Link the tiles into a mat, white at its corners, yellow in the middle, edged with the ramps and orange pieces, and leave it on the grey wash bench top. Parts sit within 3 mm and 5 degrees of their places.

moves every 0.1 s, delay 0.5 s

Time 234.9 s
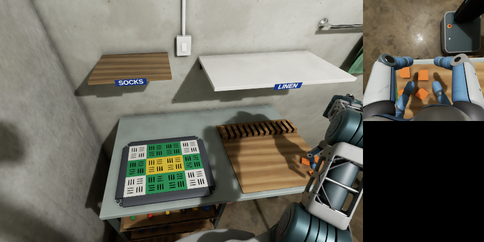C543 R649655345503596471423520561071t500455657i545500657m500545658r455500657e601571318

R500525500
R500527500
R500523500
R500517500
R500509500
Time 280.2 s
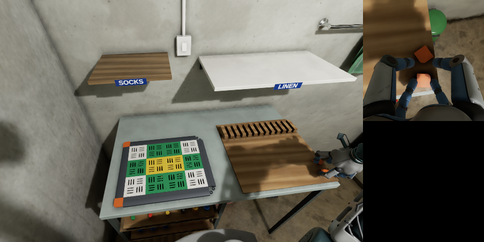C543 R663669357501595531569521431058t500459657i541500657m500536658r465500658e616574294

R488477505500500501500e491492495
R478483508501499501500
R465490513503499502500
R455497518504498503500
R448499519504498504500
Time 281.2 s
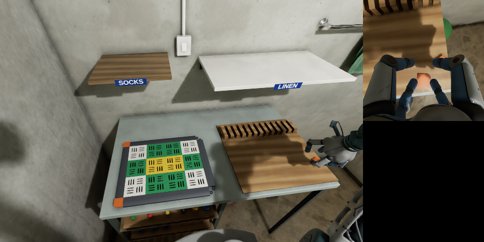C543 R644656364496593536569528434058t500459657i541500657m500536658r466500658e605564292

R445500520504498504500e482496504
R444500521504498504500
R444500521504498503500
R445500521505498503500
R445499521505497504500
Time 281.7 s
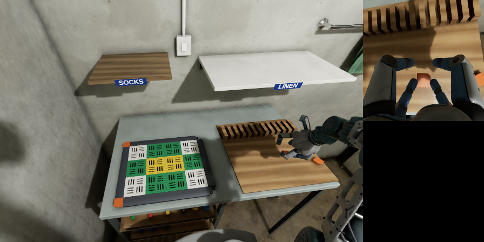C543 R615655375490590542570537439058t500459657i541500657m500536658r466500658e594560293

R445500520504497504500
R445500520504498503500
R444500520505498503500
R444499521505498503500e482504513
R445500521504498503500
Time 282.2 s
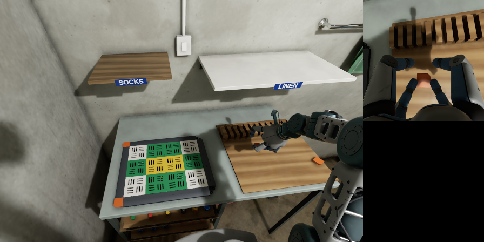C543 R586655386483586548570545444058t500459657i541500657m500536658r466500658e585558298

R445500520504498504500
R444500521505497504500
R446501521504498503500
R448501520503498503500
R456507521499498502500
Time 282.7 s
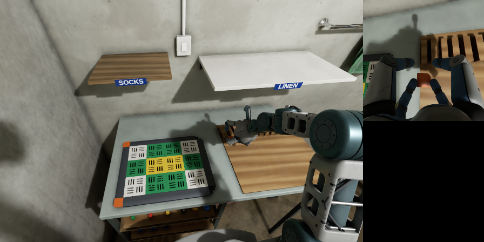C543 R557655397476581554569553450058t500459657i541500657m500536658r466500658e575559306

R467513520495499501500
R480518518491500500500
R490518515490500499500
R496515511491500499500
R499511507494500499500
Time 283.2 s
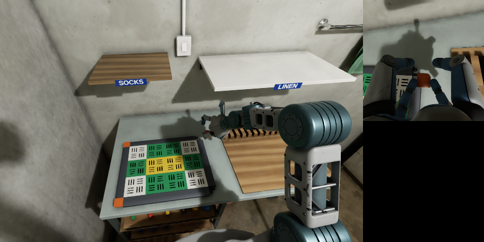C543 R529657408469577556568559456058t500459657i541500657m500536658r466500658e564562318

hold
R501501501499500500500
R500500500
hold
hold
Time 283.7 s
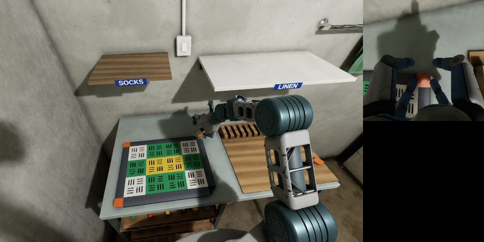C543 R523665415470585544568551447058t500459657i541500657m500536658r466500658e559568330

hold
R500503499501499500500
R500506497501498499500
R499507496501498499500
R499506496
R500504496
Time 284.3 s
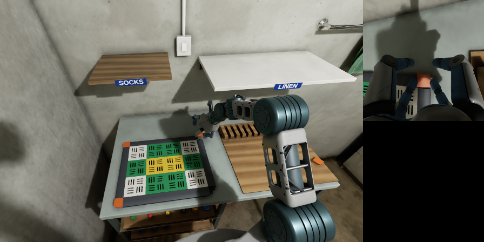C543 R523665415470585543568550447058t500459657i541500657m500536658r466500658e559568331

R501502496
hold
hold
R500500500500499500500
hold
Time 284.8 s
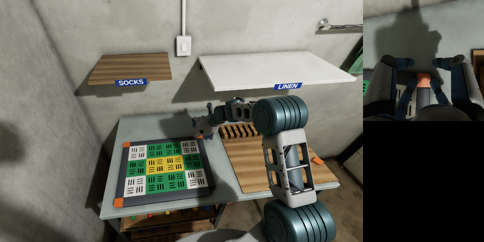C543 R523668414470585543570550449058t500459657i541500657m500536658r466500658e559569331

hold
Rm500504500r496500500
hold
Rm500503499r497500499
Rm500503499r497500499
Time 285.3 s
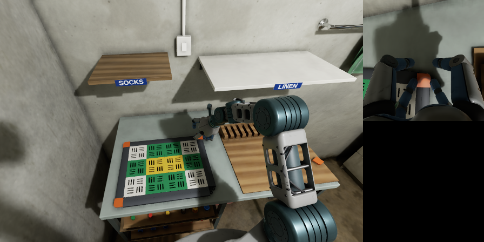C543 R523669413470585543570550450058t500459657i541500657m500536658r466500658e559568331

Rm500504500
Rm500503500
Rr498500500
hold
hold
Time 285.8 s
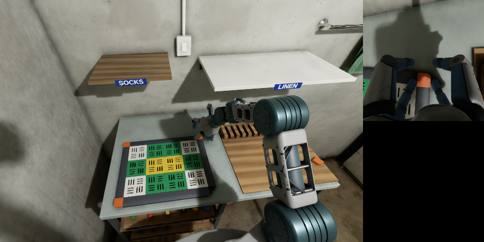C543 R523669413470585543570550450062t500459657i541500657m500540658r462500658e559568331

R500495500
R500491500500500499500
R502491501501500498500
R503495502501500496500
R506498503501500494500
R508499505501500493500
R510500505501500492500
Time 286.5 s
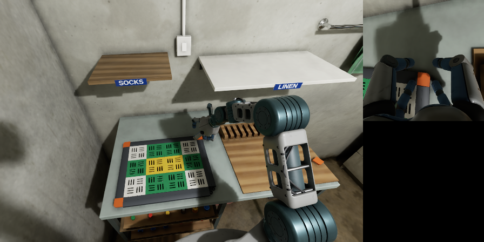C543 R523667413470585543570550450065t500459657i541500657m500543658r459500658e559568330

R510500505501500491500e495501498
R508501504501500492500
R506503503501501495500
R502505502500500497500
R500507501
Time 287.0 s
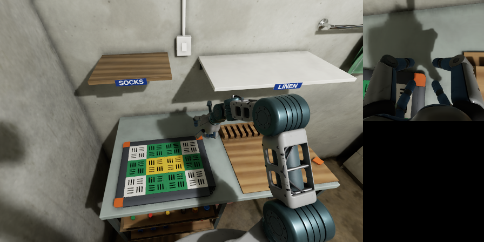C543 R527665415479587545575544451065t500459657i541500657m500543658r459500658e557566330

R498505500
R497503499
R495501499
R495501499r498500500
R496501500r497500500
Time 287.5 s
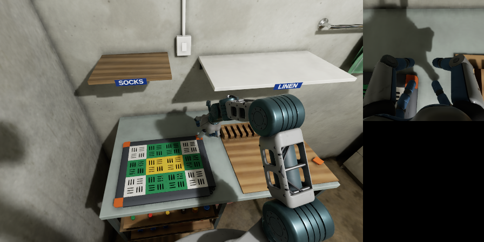C543 R530668416486588545579537451065t500459657i541500657m500543658r459500658e555568331

Rr496500501
Rr494500501
R500500500
Rr494500501
hold
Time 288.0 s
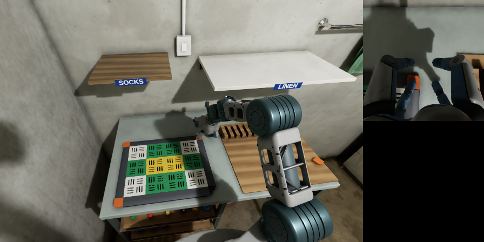C543 R528668416486588545579537451065t500459657i541500657m500543658r460500657e554568331

R500497500m500498499r501500500
R500489500
R499483499502500501500r502500500
R498482496503501503500m500499500
R497485493504501506500
R497488490506500509500
R498489488508500510500
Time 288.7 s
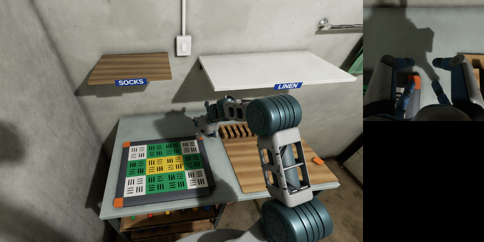C543 R528666416486588545579537451064t500459657i541500657m500542657r458500657e554567330

R502490486508502510500
R510491486506504509500
R520493486503505507500
R532495487499507504500
R542497488497509502500
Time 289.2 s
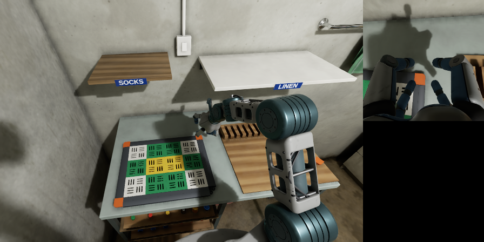C543 R526658412477581553573550454063t500459657i541500657m500541657r459500657e558563322

R550498487495511500500
R554499486494512500500
R555499486493512500500e518498483
R556499487493513499500
R556498486493513499500
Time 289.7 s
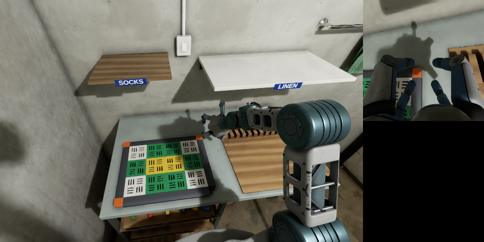C543 R538655405475577559562559449063t500459657i541500657m500541657r459500657e566559312

R555498487494512499500
R555498487494512499500
R556498486493512499500
R555499486493513500500
R555499487494513500500
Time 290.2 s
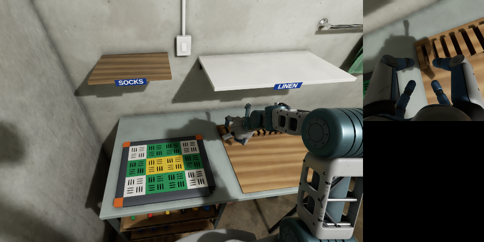C543 R567654398489583554549552430063t500459657i541500657m500541657r459500657e575557305

R555499487494512499500
R556498487494512499500e516506499
R556499487493512499500e517508501
R556499486493513499500
R555498487494513499500
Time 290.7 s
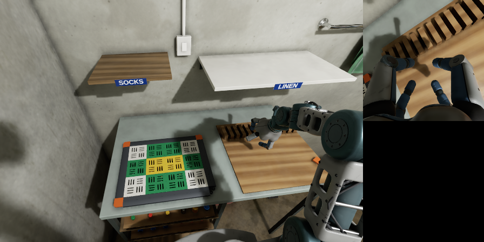C543 R597654390500589546532543416063t500459657i541500657m500541657r459500657e582557301

R555498487494512499500
R556499486494512499500
R555499487494512499500
R555499487494513499500
R554499488494512499500
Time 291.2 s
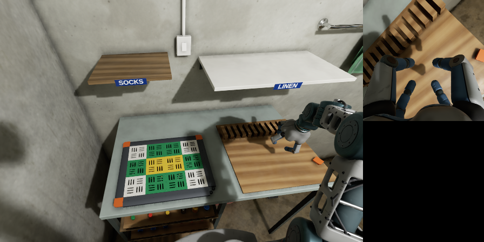C543 R626653383510594534512533406063t500459657i541500657m500541657r459500657e591560303

R550501488494511499500e521520513
R542503490495510499500e519521512
R531506492497507499500
R519509496498504499500
R509508499
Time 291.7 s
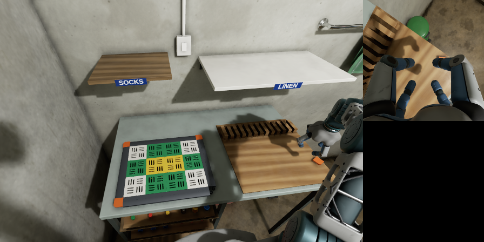C543 R655652376516597520492522403063t500459657i541500657m500541657r459500657e602567309

R503504500
hold
hold
hold
R501509501
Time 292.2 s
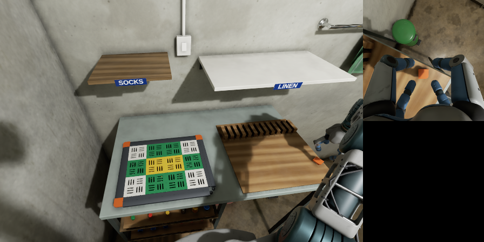C543 R669656372518597513481516403063t500459657i541500657m500541657r459500657e609575313

R501518502499501500500
R501526502
R500527503
R499524501
R500518500
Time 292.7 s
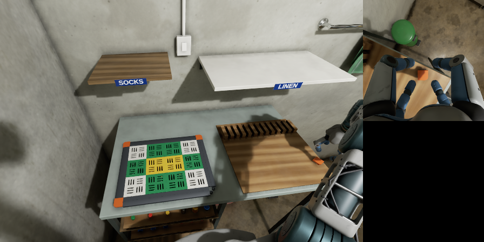C543 R670657372519597513481517403063t500459657i541500657m500541657r459500657e609575314

R500510500
hold
hold
Rm500497501r504500501
hold
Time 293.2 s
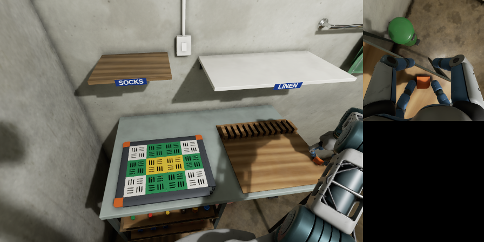C543 R670669373519598512480515403063t500459657i541500657m500541657r459500657e611580317

Rm500496500r504500500
Rm500495499r505500499
Rm500495499r506500499
Rm500495500
hold
Rr505500499
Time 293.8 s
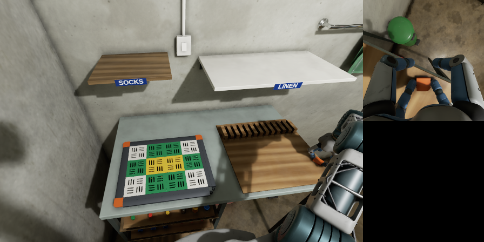C543 R670670373519597512480516403060t500459657i541500657m500538658r462500658e611580317

Rm500494499r506500499
Rm500493498
Rm500492498r506500498
hold
hold
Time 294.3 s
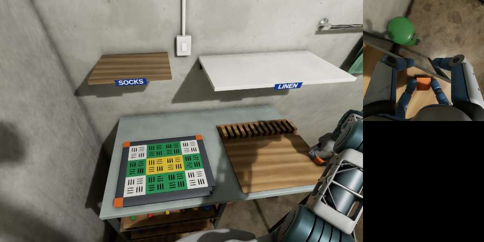C543 R670670373519597512480516403059t500459657i541500657m500537659r464500658e611580317

R500492500
R499483500500499500500
R498475499
R496473498500499500500
R489476497501497500500
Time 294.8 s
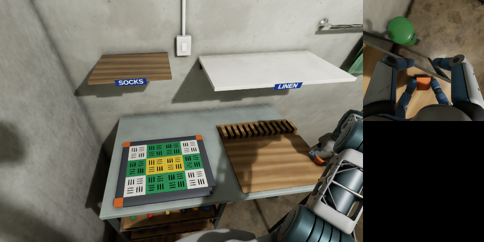C543 R670670373519597512480516403058t500459657i541500657m500536659r465500658e611580317

R479482495501495501500
R466490491501492502500e486480478
R455496489502489502500
R448499486502488503500
R444499486502487503500
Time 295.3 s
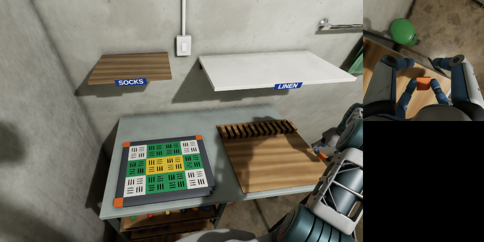C543 R668659372519597513483516403058t500459657i541500657m500536659r465500658e608574314

R443500487502487503500
R444500486502487504500
R444500485502486504500
R443500486502486503500e481489474
R443500486502486503500
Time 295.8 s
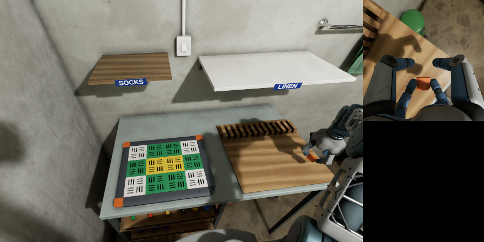C543 R645656367513597519501520402058t500459657i541500657m500536659r465500658e598563301

R444500486502487504500
R444501487503487504500
R443501487502487503500
R443500486502486503500
R444500486502486503500
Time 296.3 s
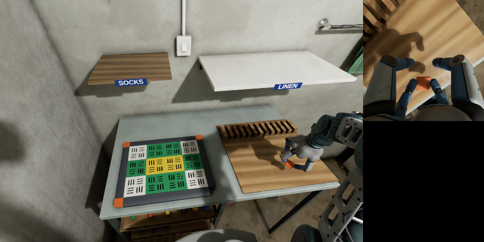C543 R615656360503597526523524406058t500459657i541500657m500536659r465500658e587555288

R444500486502486503500
R444500486502487503500
R444500487502487503500
R444500487502486503500
R444500486502486503500e495501490
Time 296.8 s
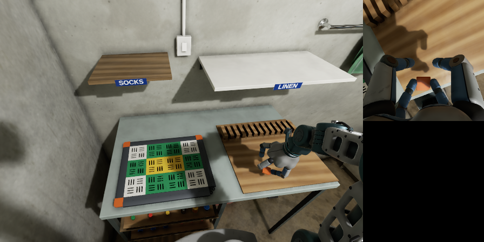C543 R585657353492595530544530415058t500459657i541500657m500536659r465500658e578551278

R444501486502487504500e493502492
R448503488502488503500e493502498
R454507489502489503500e491501505
R465514491502491502500e486503511
R472523492501494502500e483507515
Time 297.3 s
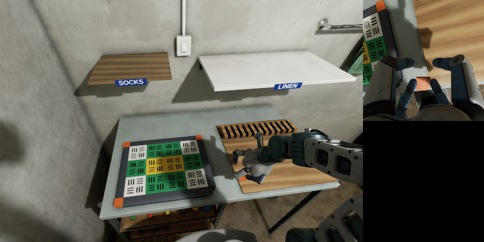C543 R556656345481593530561535430058t500459657i541500657m500536659r465500658e574549271

R484523498501496501500e489508515
R496517501
R500509499500500501500
hold
hold
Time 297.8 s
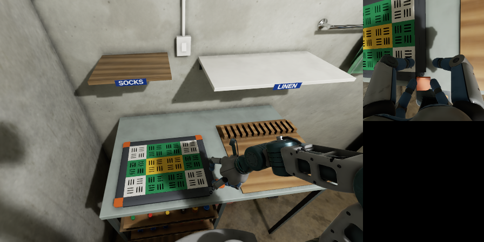C543 R534662341473592529571540442058t500459657i541500657m500536659r465500658e570551275

hold
hold
R500502501
R500504501
R500506501
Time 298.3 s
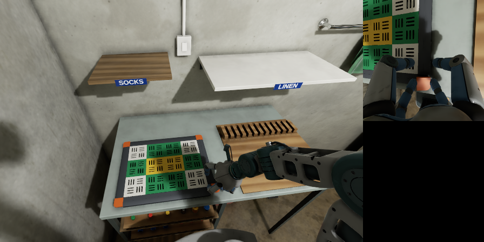C543 R533666340471591529571540443058t500459657i541500657m500536659r465500658e568552278

R500506500500501500500
R500505500
R499504500
hold
R500501500
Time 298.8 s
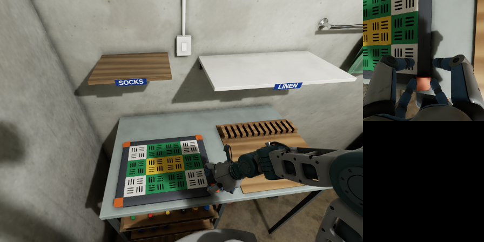C543 R533668340471591529571541443058t500459657i541500657m500536659r465500658e568553279

hold
hold
Rm500504500r496500500
hold
Rm500503499r497500499
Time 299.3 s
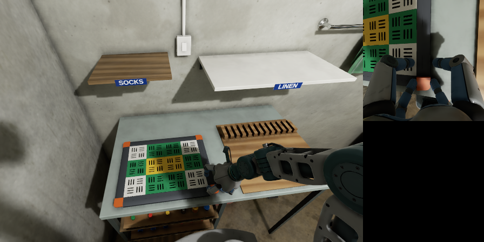C543 R533670340472591529571541442058t500459657i541500657m500536659r465500658e567553281

Rm500503499r496500499
Rm500504500r498500500
Rm500504500
hold
hold
hold
